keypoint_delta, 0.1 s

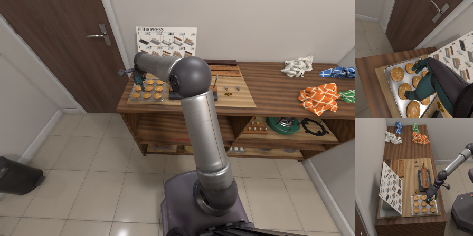R -225 506 630, 0 100 0, -55 0 83, 62, tips 15 9 125, 24 86 126, 6 85 125, -10 40 66, -21 40 59. Base. Camera 599, 0 80 61, 100 0 0

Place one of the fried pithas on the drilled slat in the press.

R464535498505499499492499500t500499500i500500500m500500500r500500500l500500499
